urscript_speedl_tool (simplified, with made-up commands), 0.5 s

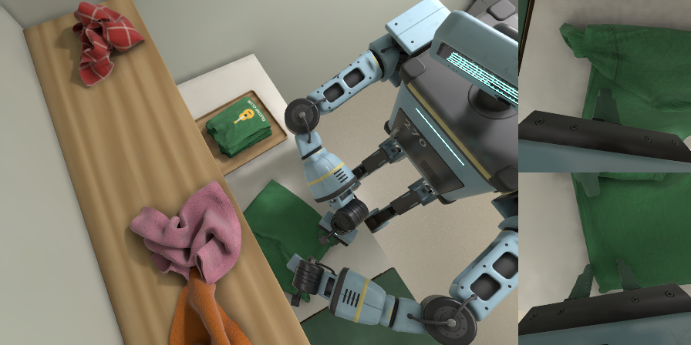R 236 1010 131, -14 97 -20, -80 1 60, 42. L 154 1010 37, 11 98 15, -80 0 60, 0. Base. Camera 1044, 0 94 35, 100 0 0

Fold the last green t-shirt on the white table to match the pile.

right: speedl(in_tool([-0.004, 0.000, 0.014, 0.00, 0.01, 0.00]), a=5)
right: rq_move(158)
left: speedl(in_tool([0.000, -0.002, 0.014, 0.00, 0.01, 0.00]), a=5)
left: rq_move(252)
set_base([0.000, 0.000, 0.000])
